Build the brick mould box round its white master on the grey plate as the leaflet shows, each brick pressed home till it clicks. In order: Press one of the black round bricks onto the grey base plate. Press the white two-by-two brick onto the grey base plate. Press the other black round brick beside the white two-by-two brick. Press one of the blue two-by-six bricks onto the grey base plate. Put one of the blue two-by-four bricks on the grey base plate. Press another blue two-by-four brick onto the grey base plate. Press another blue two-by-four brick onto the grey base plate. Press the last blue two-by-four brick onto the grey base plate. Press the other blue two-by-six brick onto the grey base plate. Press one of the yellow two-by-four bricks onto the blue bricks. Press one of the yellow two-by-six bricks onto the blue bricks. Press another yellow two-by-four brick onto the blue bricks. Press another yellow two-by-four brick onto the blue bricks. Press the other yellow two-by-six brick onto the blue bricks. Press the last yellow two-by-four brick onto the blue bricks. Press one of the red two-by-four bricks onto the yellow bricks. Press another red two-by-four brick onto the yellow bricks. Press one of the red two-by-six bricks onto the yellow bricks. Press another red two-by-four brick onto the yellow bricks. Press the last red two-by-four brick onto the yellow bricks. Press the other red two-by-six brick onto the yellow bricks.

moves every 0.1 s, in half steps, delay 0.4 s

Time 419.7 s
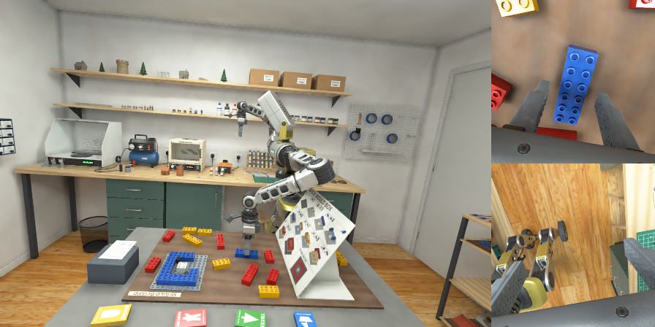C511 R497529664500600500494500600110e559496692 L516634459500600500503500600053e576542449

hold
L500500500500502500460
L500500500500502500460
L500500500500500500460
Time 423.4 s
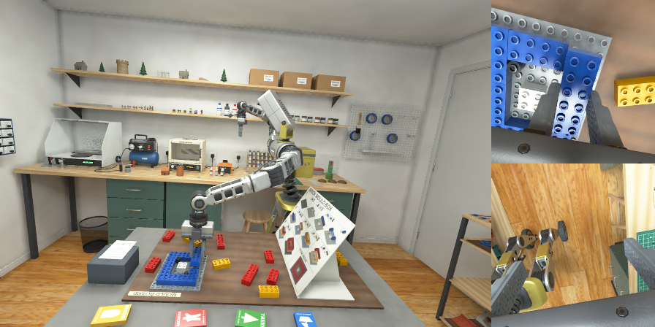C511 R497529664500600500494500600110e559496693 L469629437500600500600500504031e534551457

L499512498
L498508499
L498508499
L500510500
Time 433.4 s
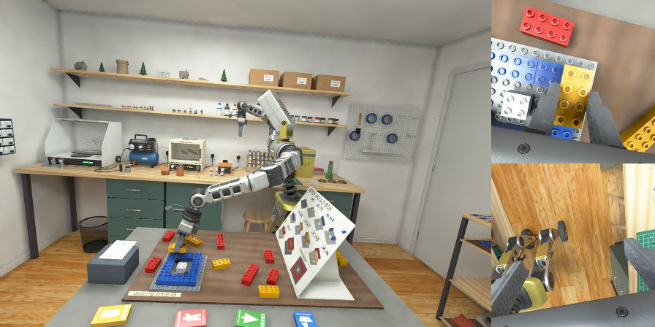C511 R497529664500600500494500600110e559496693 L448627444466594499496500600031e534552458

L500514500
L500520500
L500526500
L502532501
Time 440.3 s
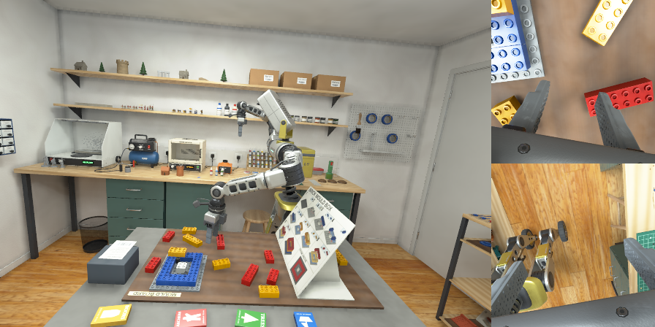C511 R494528664500600500494500600110e555495693 L475625463490599504531499595053e547546450

L500500500 B546500491
B535500493
B519500496
hold
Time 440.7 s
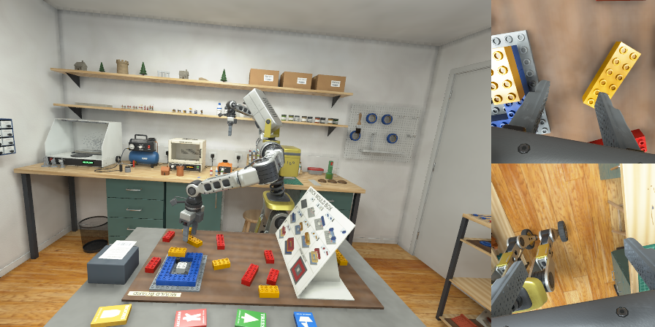C511 R472529666500600500497500600110e536495692 L448625465490599505534499594053e520546450

hold
hold
hold
hold
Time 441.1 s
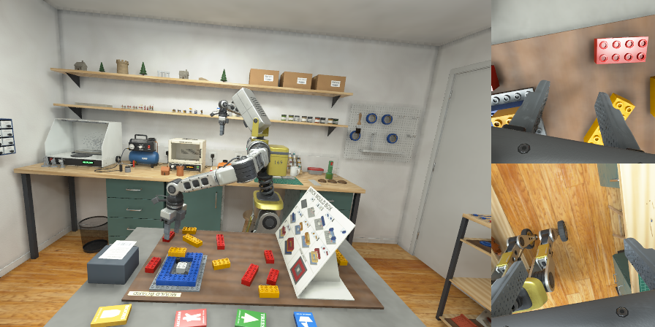C511 R463529666500600500499500600110e527495692 L436626466491599505535499594053e507546450

hold
hold
hold
L513500512499506498500
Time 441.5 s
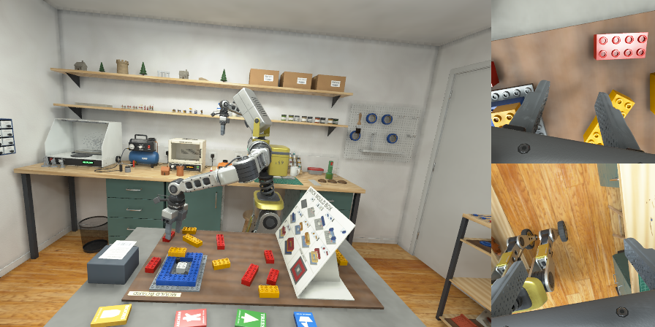C511 R464529666500600500499500600110e528495692 L437625466491599505535499594053e508546450

L531500528500514494500
L551502540498522491500
L566504546495526490500
L563506540494522492500
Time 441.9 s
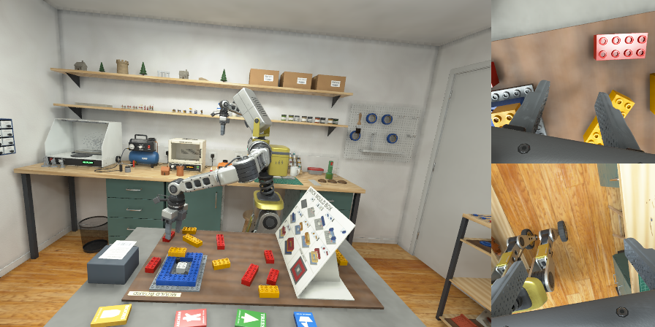C511 R464529666500600500499500600110e528495692 L438625467491600505537499593053e509546450

L553508526495516494500
L532512512497512497500
L513512504499506498500
hold
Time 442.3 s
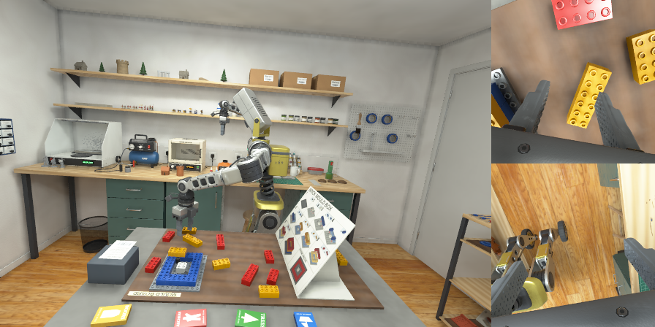C511 R464529666500600500499500600110e528495692 L450626476498600502552499585053e513545449

L500502500
hold
hold
hold
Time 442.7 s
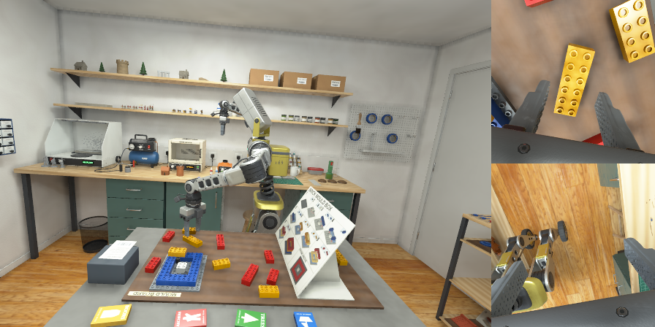C511 R464529666500600500499500600110e528495692 L455628478500600501557499582053e515545449

L498516499
L501530498
L501536498
L500534500
L500524500
L500514500
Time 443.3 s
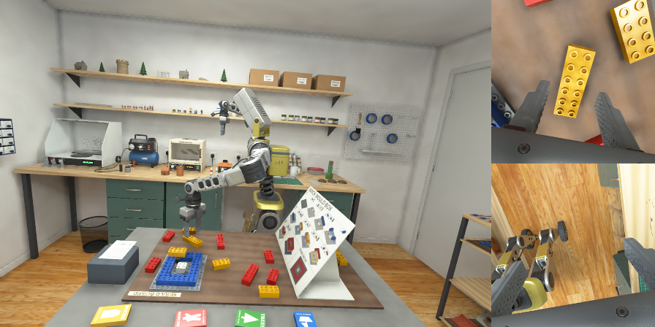C511 R464529666500600500499500600110e528495692 L455631478500600501557499582053e514546449

hold
hold
L500500500500502500460
L500500500500502500460
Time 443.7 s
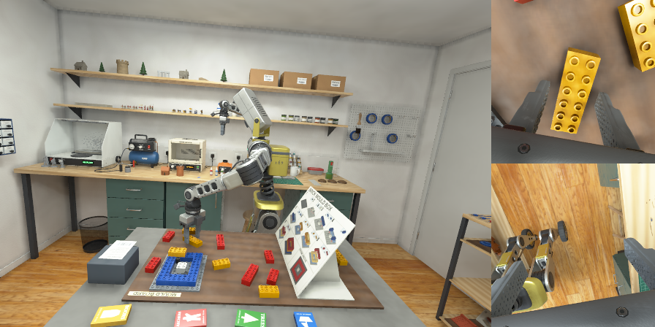C511 R464529666500600500499500600110e528495692 L455637477500600501557499582053e512548450

L500500500500500500460
L500500500500500500490
L500500500500500500490
L500500500500500500490
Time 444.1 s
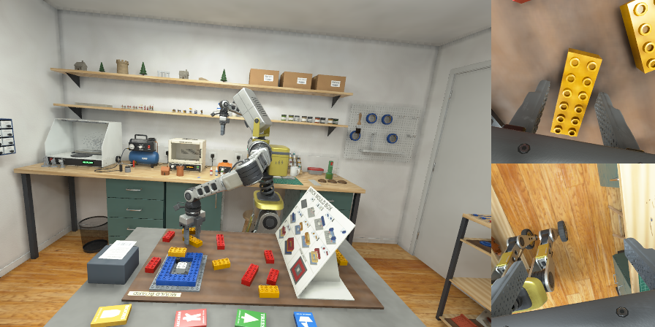C511 R464529666500600500499500600110e528495692 L455637477500600501557499582033e512548450

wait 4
L500478500
L501454498
L499432489500510500500
L496418478500524500500
L489422451500534500500
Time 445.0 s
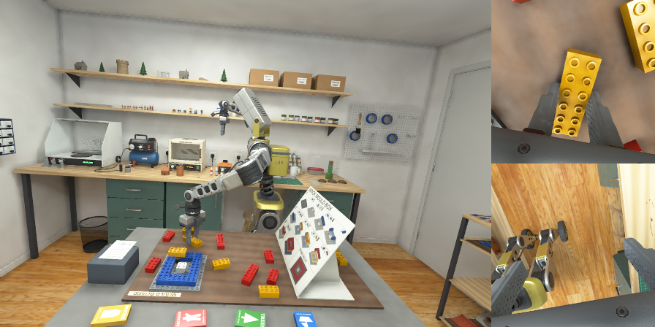C511 R464529666500600500499500600110e528495692 L455635478500600501557499582031e512547449

L485438423498540499500
L482458405500542500500
L480476398500546500500
L479488396500548500500
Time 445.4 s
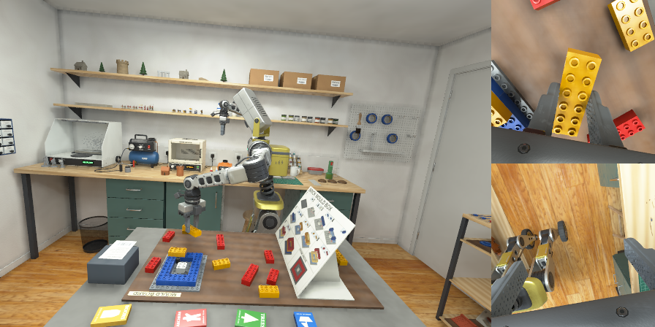C511 R464529666500600500499500600110e528495692 L454619472500600501570500572031e519544448

L479496396498548499500
L478512398498548499500
L482530407498546499500
L486544433498538499500e463504506
